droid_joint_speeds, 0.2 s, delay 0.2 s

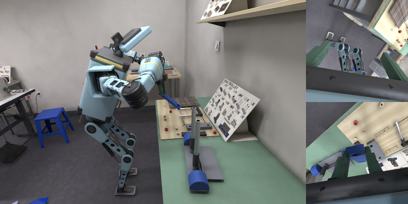R joints 114 59 -63 130 96 -110 94, 396 -268 1061, 15 -6 -99, 40 91 0, 33. L joints 70 122 -70 117 -37 58 -4, 275 481 957, 20 -55 -81, 29 -76 58, 110. Torso joints 417. Base. Camera 333 -1171 1403, 0 91 -40, 100 -3 -7

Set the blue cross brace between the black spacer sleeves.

[1.19, 0.03, -1.18, -0.34, 0.07, -0.09, 0.47, 0.79, 0.01, 0.02, 0.01, 0.01, 0.01, 0.01, 0.00, 0.00, -0.006, 0.000, 0.000, 0.00]
